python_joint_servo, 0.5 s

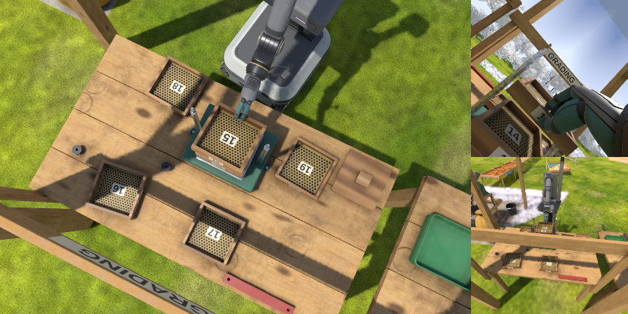R joints -28 27 -10 123 13 -47 -3, 574 154 225, 65 10 -76, 75 13 65, 8, tips 14 30 104, 19 50 106, 3 51 105. Torso joints 528. Base. Camera 821 290 1276, -13 -7 -99, -58 81 1
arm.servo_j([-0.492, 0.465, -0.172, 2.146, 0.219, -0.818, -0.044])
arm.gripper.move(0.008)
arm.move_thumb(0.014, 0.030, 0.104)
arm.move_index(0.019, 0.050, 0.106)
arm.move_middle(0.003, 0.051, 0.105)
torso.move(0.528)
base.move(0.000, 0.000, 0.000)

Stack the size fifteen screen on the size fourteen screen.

arm.servo_j([-0.479, 0.603, -0.156, 2.122, 0.210, -0.931, -0.005])
arm.gripper.move(0.000)
arm.move_thumb(0.015, 0.043, 0.100)
arm.move_index(0.018, 0.040, 0.102)
arm.move_middle(0.003, 0.046, 0.102)
